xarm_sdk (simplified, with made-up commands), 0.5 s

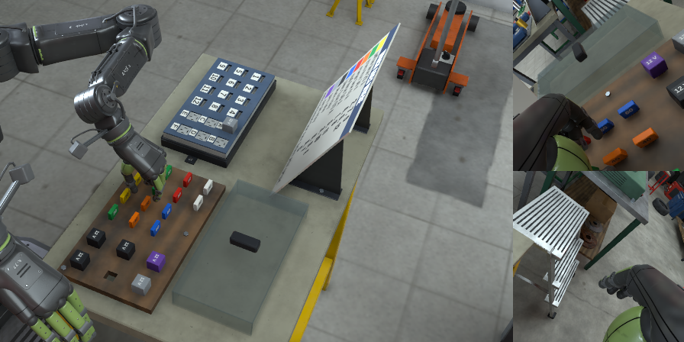R 597 -274 282, 0 0 -100, 100 0 0, 96, tips 15 -12 123, 21 106 124, 4 106 125, -13 107 122, -28 104 102. L 466 146 49, -1 0 -100, -100 -8 1, 21, tips 15 -22 124, 15 -72 126, 7 -44 74, -10 -40 66, -22 -39 60. Camera 1019 -614 1138, -26 63 -73, 89 45 7
right.set_servo_cartesian([597.3, -273.5, 282.2, -179.9, 0.0, 90.0])
right.set_gripper_position(850)
right.move_thumb(15.0, -12.1, 123.1)
right.move_index(21.1, 105.6, 124.2)
right.move_middle(4.0, 106.3, 125.3)
right.move_ring(-12.5, 106.7, 121.6)
right.move_little(-28.1, 104.4, 102.2)
left.set_servo_cartesian([465.5, 146.0, 49.3, 179.5, 0.2, -85.6])
left.set_gripper_position(186)
left.move_thumb(14.8, -21.7, 124.1)
left.move_index(15.0, -71.8, 125.7)
left.move_middle(6.6, -43.6, 74.1)
left.move_ring(-10.2, -40.0, 65.8)
left.move_little(-21.8, -38.7, 59.7)

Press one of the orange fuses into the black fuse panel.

right.set_servo_cartesian([597.4, -273.3, 282.2, -179.9, 0.0, 90.0])
left.set_servo_cartesian([463.4, 146.7, 29.3, 179.6, 0.2, -85.6])
left.set_gripper_position(116)
left.move_thumb(14.8, -25.7, 124.1)
left.move_index(15.0, -63.9, 124.8)
left.move_middle(6.6, -43.7, 74.3)
left.move_ring(-10.2, -39.9, 65.7)
left.move_little(-21.3, -39.2, 59.3)
